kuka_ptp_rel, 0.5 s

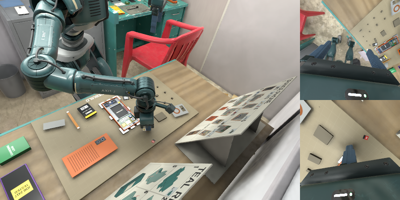R joints 62 66 -68 85 79 -76 3, 505 -420 28, 16 5 -99, 25 -97 -1, 0. L joints 111 6 -86 83 -70 98 -101, 414 -48 273, 0 0 -100, 0 -100 0, 110. Torso joints 405. Base. Camera 543 -834 614, -9 69 -72, 96 25 12

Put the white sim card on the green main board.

R: PTP_REL {A1 -1.82, A2 3.13, A3 0.15, A4 3.46, A5 0.46, A6 1.38, A7 0.58}
R: GRIP(2.8)
L: PTP_REL {A1 -0.05, A2 0.03, A3 -0.02, A4 -0.08, A5 -0.02, A6 0.00, A7 -0.11}
